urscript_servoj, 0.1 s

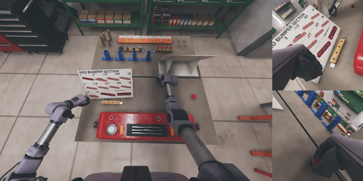R joints 34 1 42 22 -43 -35, 642 -232 29, 3 0 -100, 92 40 2, 19, tips 15 28 124, 22 62 126, 5 62 126, -11 40 63, -27 38 57. L joints -20 49 114 59 -50 -22, 390 390 142, 2 -1 -100, -82 58 -3, 0, tips 15 -42 124, 21 -52 125, 5 -52 125, -12 -41 60, -27 -39 55. Torso joints 668. Base. Head 0 69. Camera 216 0 875, 36 0 -93, 0 -100 0
servoj([0.5999, 0.0111, 0.7415, 0.3796, -0.7482, -0.6195]) # right
rq_move(204) # right
set_thumb([0.015, 0.028, 0.124]) # right
set_index([0.022, 0.062, 0.126]) # right
set_middle([0.005, 0.062, 0.126]) # right
set_ring([-0.011, 0.040, 0.063]) # right
set_little([-0.027, 0.038, 0.057]) # right
servoj([-0.3452, 0.8530, 1.9961, 1.0252, -0.8809, -0.3901]) # left
rq_move(255) # left
set_thumb([0.015, -0.042, 0.124]) # left
set_index([0.021, -0.052, 0.125]) # left
set_middle([0.005, -0.052, 0.125]) # left
set_ring([-0.012, -0.041, 0.060]) # left
set_little([-0.027, -0.039, 0.055]) # left
set_torso([0.668])
set_base([0.000, 0.000, 0.0000])
set_head([-0.0014, 1.2007])

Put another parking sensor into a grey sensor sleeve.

servoj([0.5802, 0.0107, 0.8056, 0.3621, -0.7893, -0.5957]) # right
rq_move(243) # right
set_thumb([0.016, 0.035, 0.123]) # right
set_index([0.022, 0.057, 0.125]) # right
set_middle([0.005, 0.060, 0.125]) # right
set_ring([-0.011, 0.041, 0.061]) # right
set_little([-0.027, 0.038, 0.056]) # right
set_thumb([0.015, -0.045, 0.123]) # left
set_index([0.021, -0.049, 0.124]) # left
set_ring([-0.011, -0.041, 0.060]) # left
set_base([0.000, 0.000, -0.0001])
